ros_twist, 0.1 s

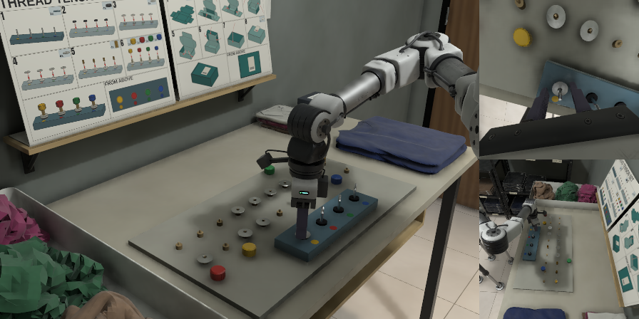R 545 133 63, 1 0 -100, 66 -75 0, 41. Base. Camera -42 793 597, 70 -59 -40, -64 -77 0

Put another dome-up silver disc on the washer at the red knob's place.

twist: {linear: {x: 0.073, y: 0.151, z: 0.021}, angular: {x: 0.00, y: 0.00, z: 0.00}}
gripper: {position: 0.046}
cmd_vel: {linear: {x: 0.000, y: 0.000}, angular: {z: 0.00}}
